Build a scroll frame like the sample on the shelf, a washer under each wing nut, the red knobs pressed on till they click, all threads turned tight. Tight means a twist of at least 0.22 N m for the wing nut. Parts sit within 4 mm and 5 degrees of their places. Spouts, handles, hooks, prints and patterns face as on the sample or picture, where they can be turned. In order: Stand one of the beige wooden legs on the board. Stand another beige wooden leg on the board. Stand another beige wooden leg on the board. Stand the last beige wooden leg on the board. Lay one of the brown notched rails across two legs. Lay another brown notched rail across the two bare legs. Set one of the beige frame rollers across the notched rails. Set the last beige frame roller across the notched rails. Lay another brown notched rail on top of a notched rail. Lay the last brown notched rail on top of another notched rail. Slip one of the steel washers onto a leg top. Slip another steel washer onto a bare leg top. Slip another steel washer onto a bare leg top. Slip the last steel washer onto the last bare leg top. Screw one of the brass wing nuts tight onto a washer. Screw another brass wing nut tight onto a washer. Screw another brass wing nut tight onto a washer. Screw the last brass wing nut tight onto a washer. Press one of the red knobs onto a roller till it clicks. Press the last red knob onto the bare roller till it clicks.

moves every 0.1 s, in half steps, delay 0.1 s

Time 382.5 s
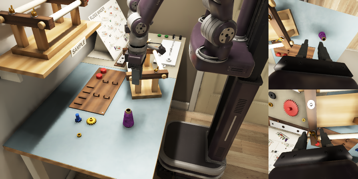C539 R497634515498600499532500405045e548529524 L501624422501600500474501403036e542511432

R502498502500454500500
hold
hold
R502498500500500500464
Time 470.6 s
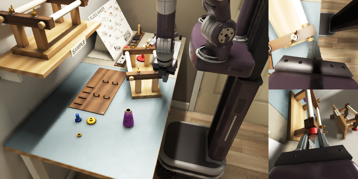C539 R523642526443518420475403497033e548564580 L535643449514594530591499459000e532519432

R502498500500498500500
hold
hold
hold
R502498500500498500512 L504490485
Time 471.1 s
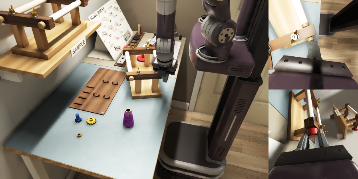C539 R523642526443518420474403497032e549564580 L535643449515594531591499459000e532519431

R505498503 L506480469502500502500e522484473
R510496527 L507464463e543470478
R515494552500500500506 L507452465500500500540e555462490
R518492568 L506450473500500500540e555462500
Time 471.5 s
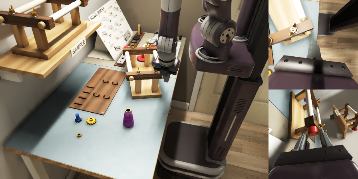C539 R524641530444518419474403496051e550564582 L536637443514594533591501459000e537515427

R517494566 L505458477500500498540e545472502
R512496543 L502474486500500498511
hold
hold
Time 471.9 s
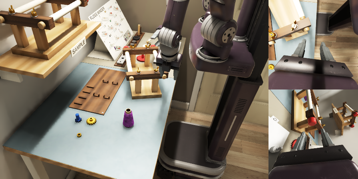C539 R528640541444518419474403497050e558562590 L536630439514593533591500459050e546509427

hold
hold
hold
hold
hold
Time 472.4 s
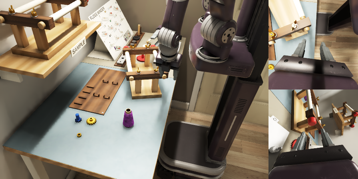C539 R527640540444518419474403496050e558562590 L536630439514593533591500459050e546509427

hold
hold
hold
hold
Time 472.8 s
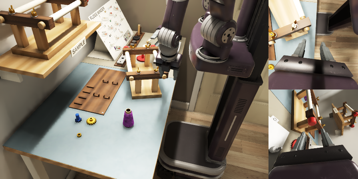C539 R527640540444518419474403496050e558562590 L536630439514593533591500459050e546509427

hold
hold
hold
hold
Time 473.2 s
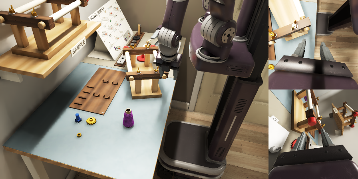C539 R527640540444518419474403496050e558562590 L536630439514593533591500459050e546509427

done
